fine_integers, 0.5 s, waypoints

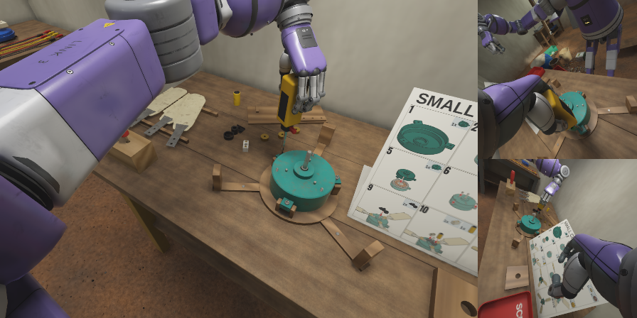R 463 -332 321, 0 0 -100, 61 79 0, 16, tips 17 25 106, 17 69 108, 6 44 74, -10 40 66. L 577 173 219, -3 1 -100, 56 83 0, 36, tips 16 -20 124, 21 -71 125, 4 -71 125, -12 -66 122. Base. Head 32 47. Camera 161 42 491, 58 37 -73, 53 -85 0
46256,-33237,32124,10117,29714,41,1578,1671,2532,10616,1728,6871,10795,632,4350,7405,-987,4047,6601,57670,17288,21882,-9106,-29760,-72,3592,1590,-2011,12431,2100,-7106,12547,362,-7098,12524,-1186,-6639,12159,0,0,0,5635,8194

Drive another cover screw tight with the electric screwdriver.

46277,-33180,32165,10118,29714,47,1606,1664,2529,10608,1732,6861,10789,634,4309,7360,-985,4047,6611,57667,17299,22750,-7399,-30230,-129,2116,1735,-5107,11456,2041,-5204,12037,395,-6120,12239,-1198,-6412,12116,19,13,-1,5634,8194
